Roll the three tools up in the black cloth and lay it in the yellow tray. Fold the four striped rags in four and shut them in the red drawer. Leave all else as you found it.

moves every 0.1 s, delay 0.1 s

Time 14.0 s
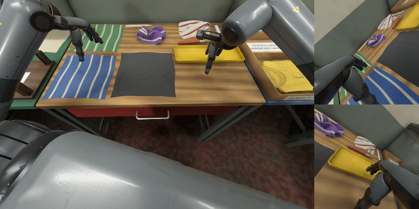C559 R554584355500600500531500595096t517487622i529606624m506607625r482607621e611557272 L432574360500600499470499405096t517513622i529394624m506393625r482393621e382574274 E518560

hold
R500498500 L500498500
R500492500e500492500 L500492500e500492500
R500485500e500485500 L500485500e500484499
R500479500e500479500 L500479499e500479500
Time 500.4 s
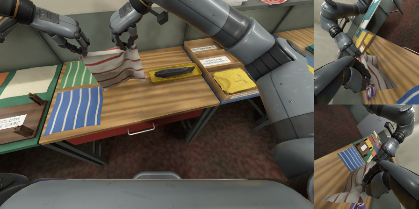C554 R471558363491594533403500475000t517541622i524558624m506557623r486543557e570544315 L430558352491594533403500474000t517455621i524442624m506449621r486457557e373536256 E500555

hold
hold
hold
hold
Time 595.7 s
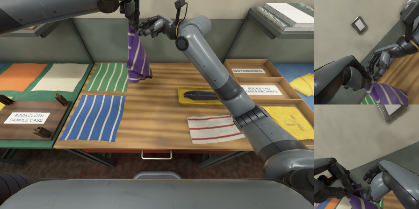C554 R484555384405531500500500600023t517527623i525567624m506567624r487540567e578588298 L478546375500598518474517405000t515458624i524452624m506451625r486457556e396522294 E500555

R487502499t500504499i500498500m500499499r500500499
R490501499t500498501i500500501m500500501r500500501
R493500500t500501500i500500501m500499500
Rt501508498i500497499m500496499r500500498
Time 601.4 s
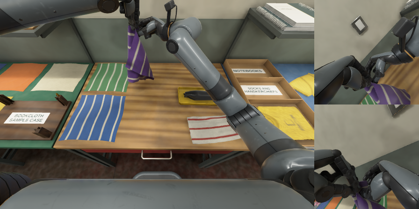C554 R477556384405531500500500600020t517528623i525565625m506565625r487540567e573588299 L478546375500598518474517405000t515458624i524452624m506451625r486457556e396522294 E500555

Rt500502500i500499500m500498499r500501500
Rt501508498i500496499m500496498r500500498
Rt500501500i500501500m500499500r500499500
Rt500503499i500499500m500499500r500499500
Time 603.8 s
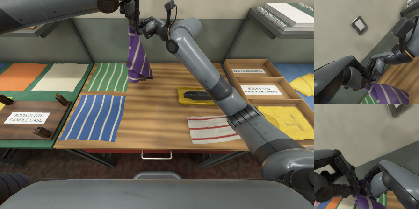C554 R477556384405531500500500600000t517542622i524555624m506552623r487540560e573588299 L478546375500598518474517405000t515458624i524452624m506451625r486457556e396522294 E500555

Rr500501498
hold
Rr500501499
hold
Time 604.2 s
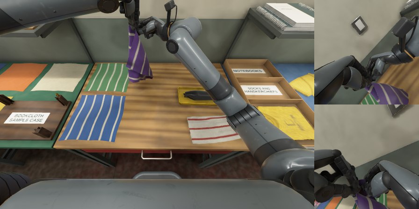C554 R477556384405531500500500600000t517542622i524555624m506552623r487541557e573588299 L478546375500598518474517405000t515458624i524452624m506451625r486457556e396522294 E500555

Rr500501499
hold
hold
hold
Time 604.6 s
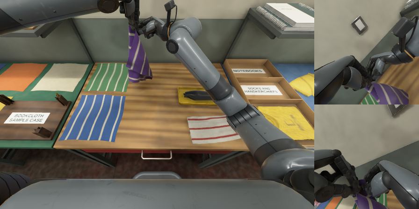C554 R477556384405531500500500600000t517542622i524555624m506552623r486542556e573588299 L478546375500598518474517405000t515458624i524452624m506451625r486457556e396522294 E500555

hold
hold
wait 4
R501497498 L502497498
R503494495 L503494496
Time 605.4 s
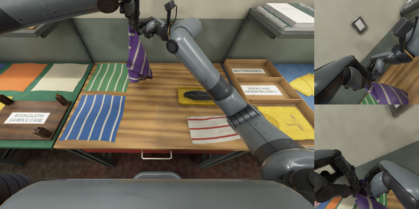C554 R477556384405531500500500600000t517542622i524555624m506552623r486542556e573588299 L478546375500598518474517405000t515458624i524452624m506451625r486457556e396522294 E500555

R505490492 L505490492
R507487490 L507487490
R507486489 L507485488t504485494i499506497m500506496r500501502
R507487490 L506486488t503493497i500501499m500501498r500501505
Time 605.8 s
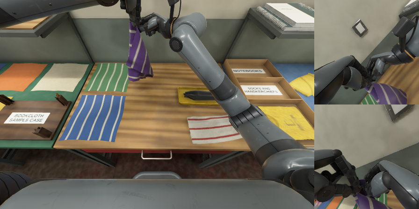C554 R480551381405531500500500600000t517542622i524555624m506552623r486542556e575588299 L480542372500598518474517405000t515458624i524452624m506451625r486457556e397521294 E500555

R504490492 L505490490t502505500i501491501m500492500r500502509
R502493495e505496501 L503493492t502502500i500496501m500497500r500501508
R502495497 L502494494t502507500i501491500m500493499r500501505
R502496497 L501494495t500503500i500497500m500497500
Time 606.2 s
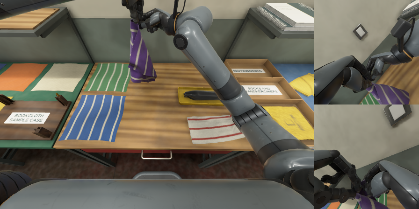C554 R481547378405531500500500600000t517542622i524555624m506552623r486542556e577587299 L482537368500598518474517405000t517461624i524445625m506445625r487459566e397519294 E500555

R503496497 L499491493499499499500t500507500i501493500m500493500
R504496497 L495488491499498497500t500503500i500498500m500498500
R505496498 L487486491498498493500t500507500i501493500m500493500
R504497498 L480486491497497490500t500502500i500498500m500498500
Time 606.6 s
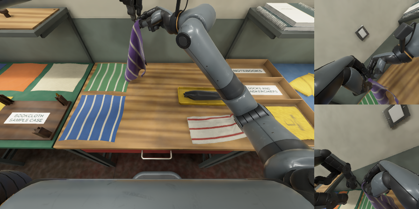C554 R483546376405531500500500600000t517543622i524554624m506552623r486542556e578586298 L481533364503599517476517404011t517467623i525440625m506439624r487460566e396517292 E500555

R505497498 L474489491497496487500t500506500i501494500m500494500
R506497497 L470494492497497486500t500502500i500498500m500498500
R507496494500500499500 L467501492496498486500t500505500i500496500m500496500
R508495491 L464506491495498486500t500502500m500498500
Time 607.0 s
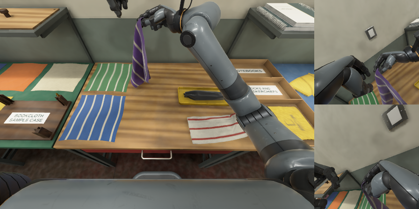C554 R485544375405531500500500600000t517543622i524554624m506552623r486542556e580586298 L470529361522597513484517403021t517472623i525434625m506434624r487460566e387519281 E500555

R509495488500500498500 L462510491494499486500t500503500i500497500m500497500
R510495487500500497500 L461513492493499486500t500502500i500498500
R509494486500500497500 L462517494493499486500t500502500
R509494486500500497500 L465520495494498486500t500502500i500498500m500498500
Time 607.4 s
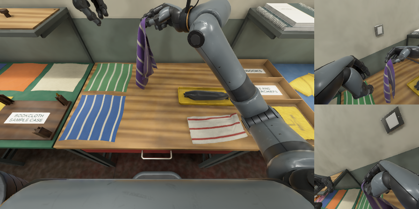C554 R490542370406534500500500600000t517542622i524554624m506552623r486542556e584586296 L454534357542591505489510401027t517475623i526431625m506431624r487460566e378521263 E500555

R508495487500500497500 L471522497494498485500m500499500
R506496489499499497500 L478525498495498485500t500502500i500498500m500498500
R505497491500499497500 L483532500496498485500
R505497492500500498500 L487539500496497485500t500502500i500499500m500498500
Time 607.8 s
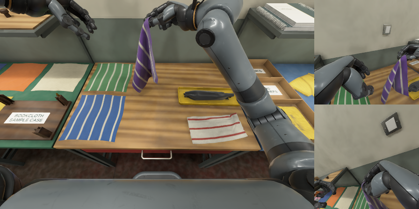C554 R493540365408538500500500600000t517542622i524554624m506552623r486542556e588584295 L443544355561579500494505400031t517477623i526429625m506429624r487460566e376520249 E500555

R504498493500500498500 L490542500497497486500i500499500
R503498493500500498500 L492543500498498488500t500502500i500499500m500499500
R502498495500500498500 L494542500498498490500i500499500
R502499497 L496539500498498491500
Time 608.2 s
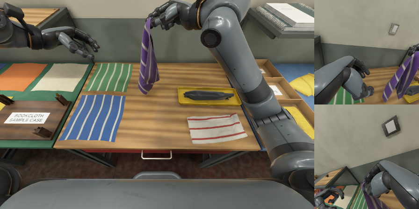C554 R494539362409541500500500600000t517542622i524554624m506552623r486542556e590583295 L439562355576565500498501400035t517479623i526428625m506428624r487460566e376521246 E500555

R501499497 L498531500499499493500
R501500498500500499500 L499521500500499496500
L500510500500499498500
hold
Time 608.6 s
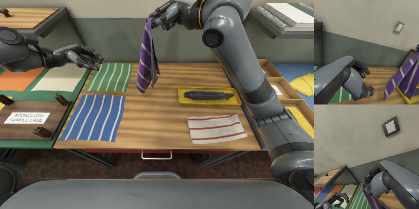C554 R495539361409542500500500600000t517542622i524554624m506552623r486542556e590583294 L438574355582558501501500400035t517479623i526427625m506427624r487460566e375523248 E500555

hold
hold
hold
hold
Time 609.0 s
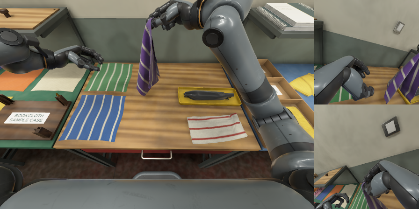C554 R495539361409542500500500600000t517542622i524554624m506552623r486542556e590583294 L438574355582557501501500400035t517479623i526427625m506427624r487460566e375523248 E500555

hold
hold
hold
hold
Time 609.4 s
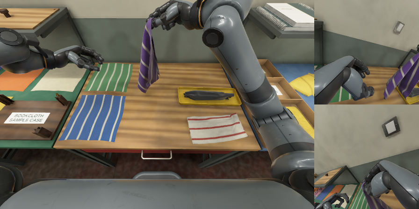C554 R495539361409542500500500600000t517542622i524554624m506552623r486542556e590583294 L438574355582557501501500400035t517479623i526427625m506427624r487460566e375523248 E500555

hold
hold
hold
hold
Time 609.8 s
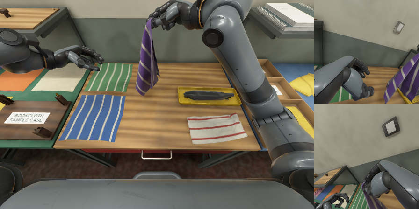C554 R495539361409542500500500600000t517542622i524554624m506552623r486542556e590583294 L438574355582557501501500400035t517479623i526427625m506427624r487460566e375523248 E500555

hold
hold
hold
hold
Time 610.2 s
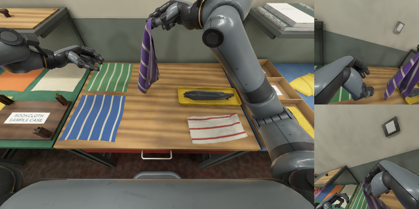C554 R495539361409542500500500600000t517542622i524554624m506552623r486542556e590583294 L438574355582557501501500400035t517479623i526427625m506427624r487460566e375523248 E500555

hold
hold
hold
hold
